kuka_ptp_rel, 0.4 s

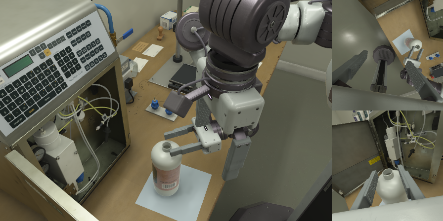R joints 87 23 -141 128 -35 -115 -9, 527 -170 213, 99 -3 -13, -3 -100 0, 52. L joints 137 4 -118 79 -78 50 159, 513 42 465, 0 0 -100, 0 -100 0, 104. Torso joints 806. Camera 673 290 817, -21 -69 -70, -96 28 1

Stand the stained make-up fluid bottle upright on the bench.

R: PTP_REL {A1 -0.36, A2 2.89, A3 4.23, A4 1.89, A5 -2.74, A6 1.24, A7 -1.74}
L: PTP_REL {A1 0.13, A2 -0.12, A3 -0.05, A4 -0.14, A5 -0.08, A6 0.17, A7 -0.10}
SET_torso({t1 -0.9})
